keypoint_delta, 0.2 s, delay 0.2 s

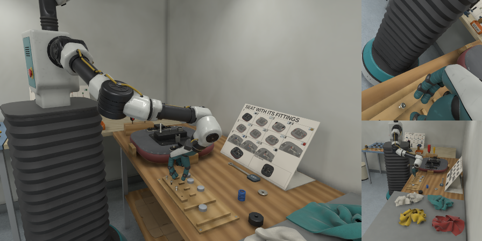R 2 422 774, -1 100 0, -84 0 54, 20, tips 15 29 124, 23 65 126, 7 64 125, -10 41 66, -21 39 60. Base. Camera 473, 0 26 97, 100 -2 0

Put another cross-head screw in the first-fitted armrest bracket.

R490529490505500498498500503t500499500i500500500l500500500 B500500500
